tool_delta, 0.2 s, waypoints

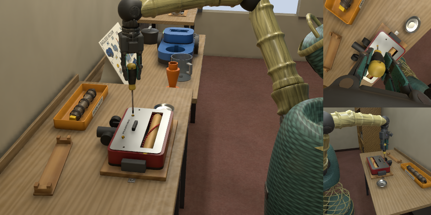R -99 534 1353, 0 100 0, 97 0 23, 31. Camera 744, 1 44 90, 100 -2 0

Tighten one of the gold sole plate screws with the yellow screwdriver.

R498501500500500451490
